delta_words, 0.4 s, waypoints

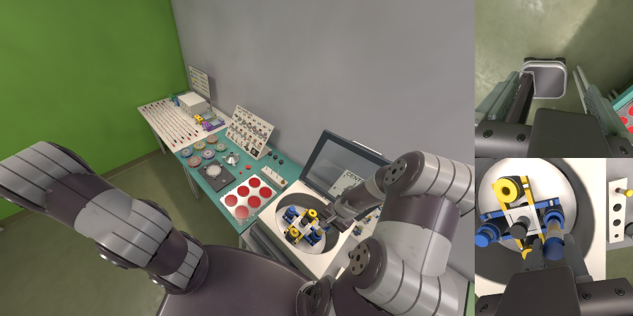R 376 691 246, 0 100 -1, 62 0 -79, 29. L -425 664 202, -1 100 0, 43 0 90, 94. Base. Camera 1731, 0 73 68, 100 0 0

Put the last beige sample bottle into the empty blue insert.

R left 1 down 24 near 2 tipaway 1 tipright 1 close 4 L right 0 B500500500
